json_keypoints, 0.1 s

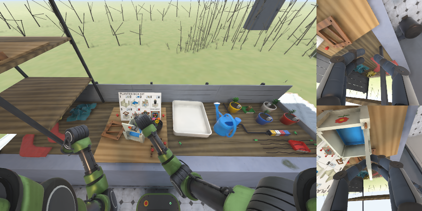R 554 179 242, 10 50 -86, -97 23 2, 2, tips 0 -11 144, 12 8 146, -12 9 146. L 392 501 254, 31 26 -91, -74 67 -6, 20, tips 0 19 145, 12 -18 147, -12 -18 147. Base. Head 0 46. Camera 114 2 928, 70 0 -72, 0 -100 0
{"right": {"points": [542.3, 118.7, 344.9, 564.7, 176.2, 241.4, 543.0, 181.3, 241.9], "thumb": [0.0, -10.7, 144.3], "index": [11.5, 8.5, 146.1], "middle": [-11.5, 8.7, 146.4]}, "left": {"points": [354.2, 469.8, 363.5, 376.8, 514.7, 252.7, 406.4, 488.1, 255.1], "thumb": [0.0, 18.9, 145.3], "index": [11.5, -18.0, 147.0], "middle": [-11.5, -18.3, 147.0]}, "base": [0.0, 0.0, 0.000], "head": [-0.001, 0.798]}

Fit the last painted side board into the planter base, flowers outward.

{"right": {"points": [542.9, 111.8, 328.7, 562.7, 174.1, 227.5, 543.2, 178.5, 228.4], "thumb": [0.0, 6.1, 135.7], "index": [11.5, -5.3, 139.8], "middle": [-11.5, -5.7, 139.8]}, "left": {"points": [354.3, 469.4, 363.6, 376.8, 514.4, 252.8, 406.5, 487.7, 255.2], "thumb": [0.0, 19.4, 145.5], "index": [11.5, -17.9, 147.0], "middle": [-11.5, -18.4, 147.0]}, "base": [0.0, -0.2, 0.000]}
